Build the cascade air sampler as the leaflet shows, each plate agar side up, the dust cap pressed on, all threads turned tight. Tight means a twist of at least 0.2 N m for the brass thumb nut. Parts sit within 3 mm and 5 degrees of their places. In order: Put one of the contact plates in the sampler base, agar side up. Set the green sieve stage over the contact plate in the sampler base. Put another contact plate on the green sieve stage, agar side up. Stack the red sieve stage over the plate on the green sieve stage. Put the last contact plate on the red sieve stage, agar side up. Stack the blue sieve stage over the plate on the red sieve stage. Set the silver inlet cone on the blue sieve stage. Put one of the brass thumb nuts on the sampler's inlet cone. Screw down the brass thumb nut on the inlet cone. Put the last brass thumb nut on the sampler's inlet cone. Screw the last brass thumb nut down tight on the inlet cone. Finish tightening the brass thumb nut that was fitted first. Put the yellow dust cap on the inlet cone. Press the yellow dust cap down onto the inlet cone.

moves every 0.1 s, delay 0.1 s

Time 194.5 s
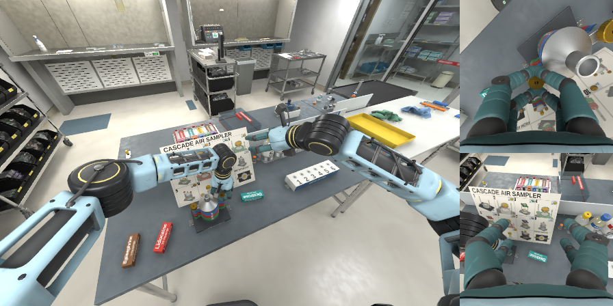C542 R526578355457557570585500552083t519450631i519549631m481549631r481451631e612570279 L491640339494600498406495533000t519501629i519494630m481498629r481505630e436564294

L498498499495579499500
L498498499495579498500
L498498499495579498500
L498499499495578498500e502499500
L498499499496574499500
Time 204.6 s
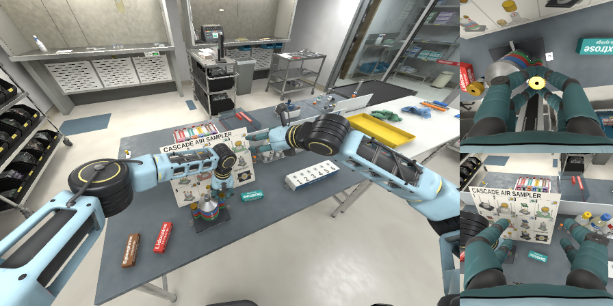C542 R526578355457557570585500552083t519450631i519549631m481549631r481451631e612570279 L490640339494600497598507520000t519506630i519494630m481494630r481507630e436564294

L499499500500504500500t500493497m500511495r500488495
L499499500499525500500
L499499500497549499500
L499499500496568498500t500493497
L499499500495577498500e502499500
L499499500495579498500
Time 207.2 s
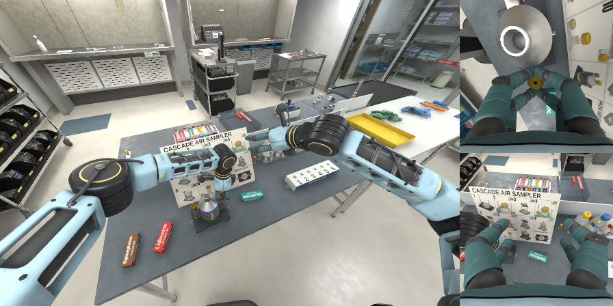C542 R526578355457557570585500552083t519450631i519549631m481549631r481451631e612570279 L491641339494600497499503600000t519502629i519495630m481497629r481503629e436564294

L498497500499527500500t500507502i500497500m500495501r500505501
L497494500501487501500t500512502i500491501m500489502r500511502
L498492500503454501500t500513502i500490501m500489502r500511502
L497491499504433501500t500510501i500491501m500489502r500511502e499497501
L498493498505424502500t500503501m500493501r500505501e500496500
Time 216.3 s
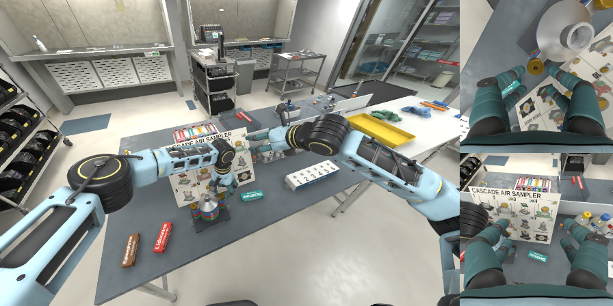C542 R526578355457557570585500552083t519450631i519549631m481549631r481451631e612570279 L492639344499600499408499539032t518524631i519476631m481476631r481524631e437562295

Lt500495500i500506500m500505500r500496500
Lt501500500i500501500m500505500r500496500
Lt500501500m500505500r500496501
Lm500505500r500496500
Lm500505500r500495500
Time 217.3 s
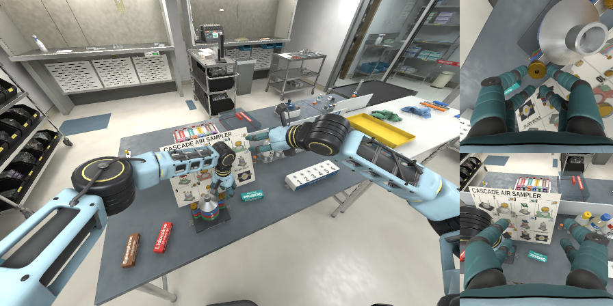C542 R526578355457557570585500552083t519450631i519549631m481549631r481451631e612570279 L493641343499600500408500538025t519521632i519480632m481491631r481512631e438563295

Lm500503500r500495500
Lt500498499i500502499m500501499r500499499
Lt500486495i500521492m500518490r500482490
Lt500474487i500537478m500534474r500466475
Lt500467481i500546466m500541461r500458463
hold
Lt500469483m500540463r500460464
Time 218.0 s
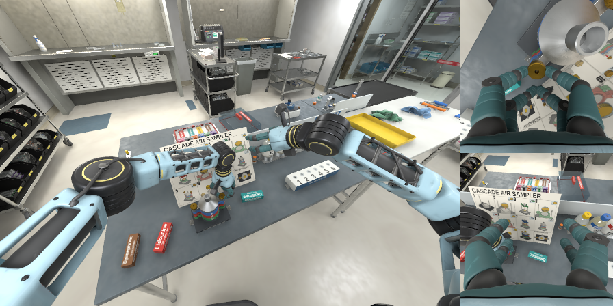C542 R526578355457557570585500552083t519450631i519549631m481549631r481451631e612570279 L493641343499600500408500538020t519518630i519483631m481497630r481506630e438563294

hold
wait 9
R508499499500506500500
R519499500500512500500
R533499501500520500500
R542500502500526500500
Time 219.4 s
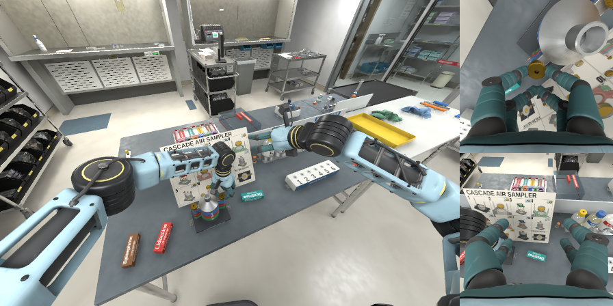C542 R530578355462557573589500546083t519450631i519549631m481549631r481451631e613570278 L493641343500600500408500538019t519518630i519483631m481497630r481506630e438563294

R546500503500529500500
R545500503500529499500
R538499503500525499500
R529499502500519499500
R517499500500512500500
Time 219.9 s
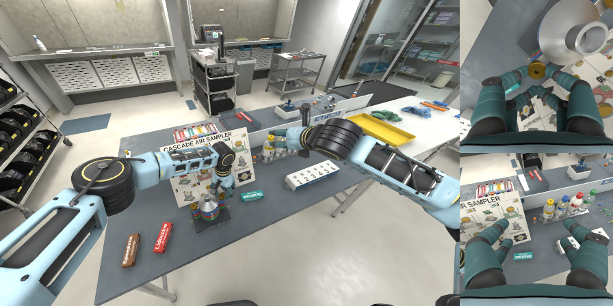C542 R548578358491557581599500510083t519450631i519549631m481549631r481451631e615568275 L493641343500600500408500538019t519518630i519483631m481497630r481506630e438563294

hold
hold
hold
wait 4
R498499498
hold
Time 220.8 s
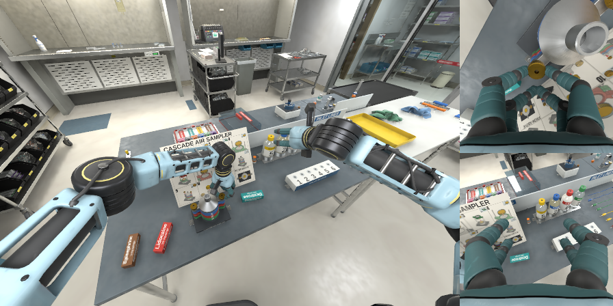C542 R551578358498558582600500503083t519450631i519549631m481549631r481451631e615569275 L493641343500600500408500538019t519518630i519483631m481497630r481506630e438563294

hold
hold
L502499497500518500500i501545466
L504499495500536500500
L506499493500551500500
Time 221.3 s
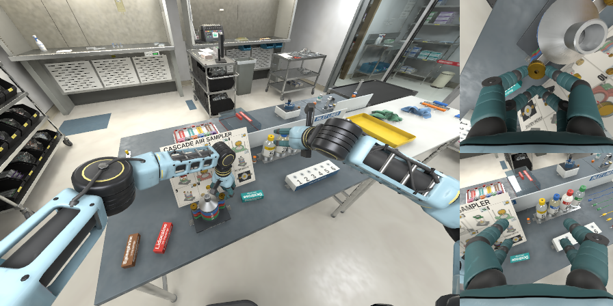C542 R551578358498558582600500503083t519450631i519549631m481549631r481451631e615569275 L493641343500600500411500546019t519518630i519483631m481497630r481506630e438563294

L506499492501556500500e503498501
R499499499 L504499491501557500500i501545466
L503499490501554500500t499470484i501545466
L502499493500539500500i501545466
L500499495500522500500i501545465
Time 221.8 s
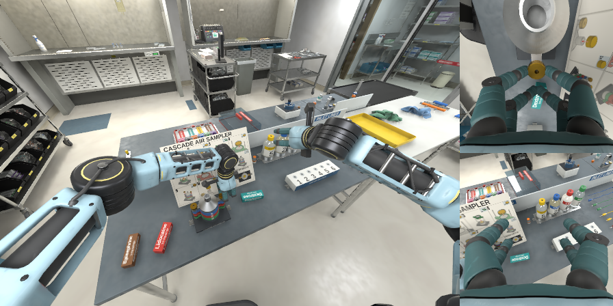C542 R551578358498558582600500503083t519450631i519549631m481549631r481451631e615569275 L495641341500600501468499595019t519518630i519483631m481497630r481506630e438563295

Li501545465
Li501545466
Li501544466
Li501544466
L498499498500508501500i501544466
L498499495500523501500i501544466
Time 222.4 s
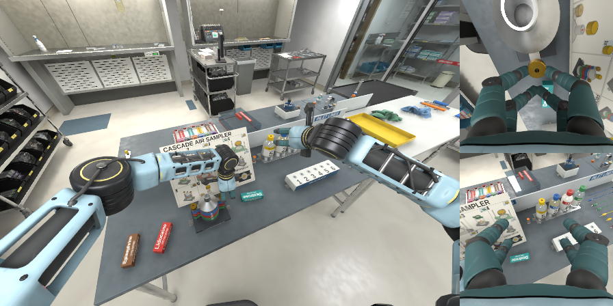C542 R551578358498558582600500503083t519450631i519549631m481549631r481451631e614569275 L496641340500600500480500598019t519518630i519483630m481497630r481506630e437563294

L497499493500537500500i501544466
L496499491500545500500i501544466e495497500
L495499493500540500500i501544466
L496499495500526501500i501544466
L496499498i501544466
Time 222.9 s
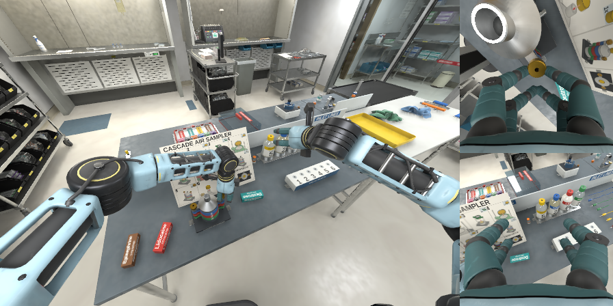C542 R551578358497558582600501503083t519450631i519549631m481549631r481451631e614569276 L496641338500600500524500597019t519518630i519483630m481497630r481506630e436563295

Li501544466
Li502544466
Li502544466
L498499499500500500500i502544466
Li502544466
Li502544466
L498499499i502544466
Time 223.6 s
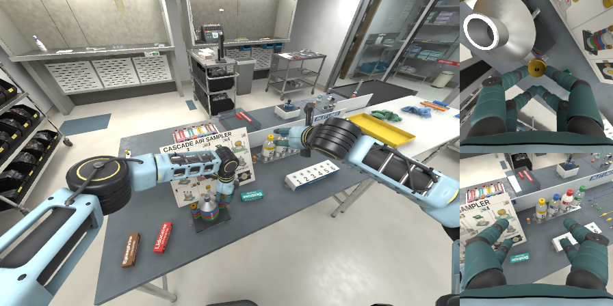C542 R551578358498558582600501503083t519450631i519549631m481549631r481451631e614569276 L496641337500600500534500594018t519518630i519483630m481497630r481506630e436562295

L499499498i502544466
Li502544466
Lm500539463r500461464
Lm500538463
Lt499471485i500542468m500536465r500464466
Lt500485494i500524488m500519486r500481487
Lt500501500i500499500m500496500r500504500
Lt500502500i500498500m500493501r500507501
Lt500504500i500496500m500492501r500509501
Lt500508500i500492500m500482501r500518501
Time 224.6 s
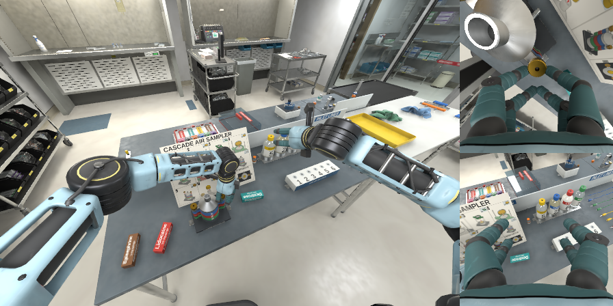C542 R551578358498558582600500503083t519450631i519549631m481549631r481451631e615569275 L496641337500600500534500594023t519520630i519482631m481494630r481509630e436562295

Lt500509501i500491500m500482501
Lt500505501i500496501
Lt500498500
L498497500t499496500r500501500
L497494501i500501500m500499500
